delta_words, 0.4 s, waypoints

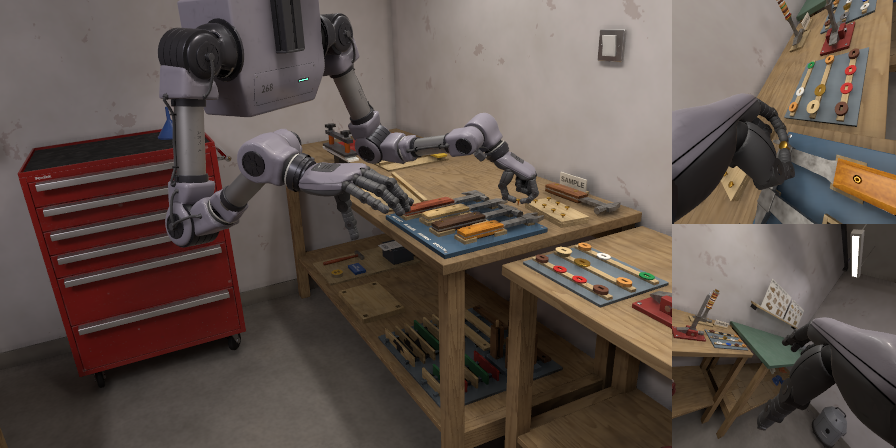R 43 330 854, 53 83 -19, 73 -56 -40, 96, tips 15 -12 123, 26 105 124, 5 106 125, -16 106 122, -40 102 103. L 445 524 1385, 1 100 0, -93 1 37, 2, tips 16 -33 108, 22 -56 109, 5 -45 63, -12 -42 56, -28 -39 51. Base. Camera 606, -3 36 93, 100 8 0

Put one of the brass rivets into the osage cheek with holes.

R right 0 L left 73 down 12 near 18 tipaway 0 close 2t501496498i500505497m500500500r500501500l500500500 B500500500
